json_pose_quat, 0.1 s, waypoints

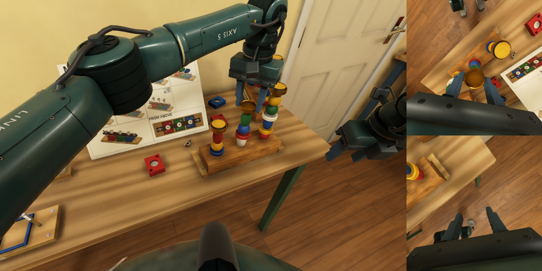R 425 -323 142, 25 0 -97, 1 -100 0, 53. L 536 -95 210, 0 -1 -100, 49 87 -1, 45. Base. Camera 111 4 503, 71 4 -70, 5 -100 0
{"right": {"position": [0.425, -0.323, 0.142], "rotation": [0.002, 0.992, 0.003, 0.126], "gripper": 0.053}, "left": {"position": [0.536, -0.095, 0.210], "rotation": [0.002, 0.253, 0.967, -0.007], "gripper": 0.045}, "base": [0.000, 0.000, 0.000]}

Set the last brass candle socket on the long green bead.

{"right": {"position": [0.426, -0.322, 0.143]}, "left": {"rotation": [0.002, 0.246, 0.969, -0.009], "gripper": 0.055}, "base": [0.000, 0.000, -0.001]}
